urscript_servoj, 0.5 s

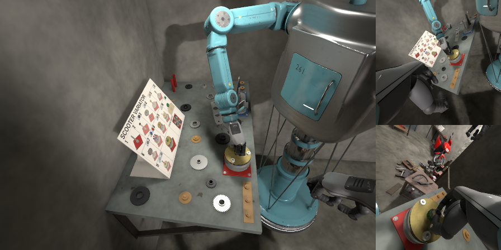R joints 103 7 -144 97 -31 -1 129, 394 8 104, 0 1 -100, 17 98 1, 7, tips 18 30 107, 18 61 108, 7 43 69. L joints 39 87 -36 113 113 -63 -46, 373 350 283, 0 0 -100, -42 91 0, 14, tips 17 -27 106, 17 -68 108, 6 -44 74. Torso joints 430. Base. Camera 692 438 757, -18 -71 -69, -93 35 -12
servoj([1.7901, 0.1307, -2.5114, 1.6952, -0.5440, -0.0128, 2.2533]) # right
rq_move(237) # right
set_thumb([0.018, 0.030, 0.107]) # right
set_index([0.018, 0.061, 0.108]) # right
set_middle([0.007, 0.043, 0.069]) # right
servoj([0.6818, 1.5135, -0.6369, 1.9663, 1.9755, -1.1058, -0.8107]) # left
rq_move(217) # left
set_thumb([0.017, -0.027, 0.106]) # left
set_index([0.017, -0.068, 0.108]) # left
set_middle([0.006, -0.044, 0.074]) # left
set_torso([0.430])
set_base([0.000, 0.000, 0.0000])

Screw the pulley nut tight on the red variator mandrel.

servoj([1.8220, 0.0866, -2.5577, 1.7995, -0.0027, -0.2732, 1.9935]) # right
rq_move(255) # right
set_thumb([0.018, 0.038, 0.103]) # right
set_index([0.020, 0.051, 0.104]) # right
set_middle([0.007, 0.043, 0.065]) # right
servoj([0.6793, 1.5108, -0.6397, 1.9663, 1.9714, -1.1021, -0.8109]) # left
rq_move(216) # left
set_thumb([0.017, -0.026, 0.107]) # left
set_index([0.017, -0.068, 0.107]) # left
set_torso([0.431])
set_base([0.000, 0.000, 0.0003])
